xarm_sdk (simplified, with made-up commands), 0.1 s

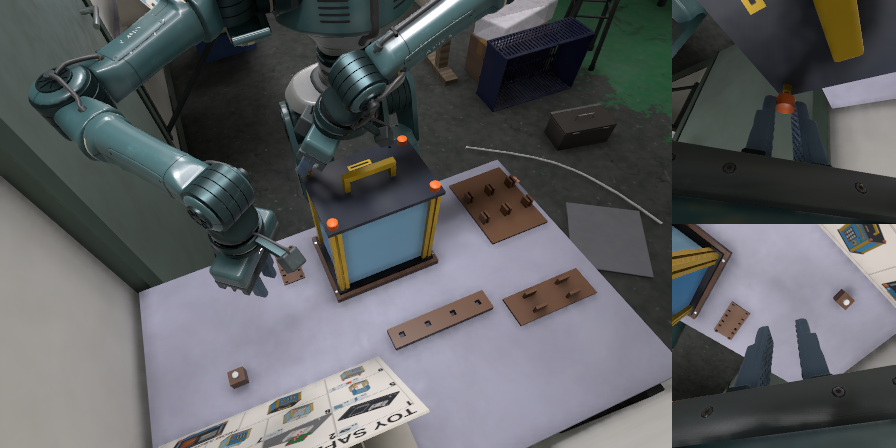R 470 -331 224, -1 0 -100, 78 -62 0, 24. L 304 -198 268, -32 -38 -87, 77 -64 0, 17. Base. Camera 797 -276 768, -57 13 -81, 35 93 -10
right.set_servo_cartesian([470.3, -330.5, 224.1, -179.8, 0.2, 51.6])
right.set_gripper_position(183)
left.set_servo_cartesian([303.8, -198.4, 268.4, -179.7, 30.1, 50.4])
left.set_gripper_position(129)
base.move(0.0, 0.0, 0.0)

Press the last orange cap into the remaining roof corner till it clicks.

left.set_servo_cartesian([303.8, -198.4, 264.7, -179.7, 30.1, 50.4])
left.set_gripper_position(0)
base.move(0.1, 0.1, 0.0)
